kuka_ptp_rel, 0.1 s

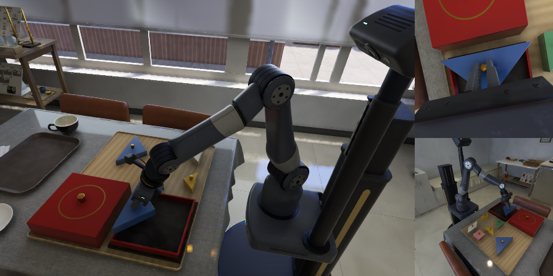R joints -30 27 88 -20 40 39, 539 222 849, 47 2 -88, 5 -100 0, 13. Torso joints 327. Base. Camera 246 721 1496, 12 -80 -58, -98 -18 4

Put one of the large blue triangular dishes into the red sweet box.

PTP_REL {A1 0.05, A2 0.56, A3 0.47, A4 -0.42, A5 -0.97, A6 0.50}
GRIP(0.2)
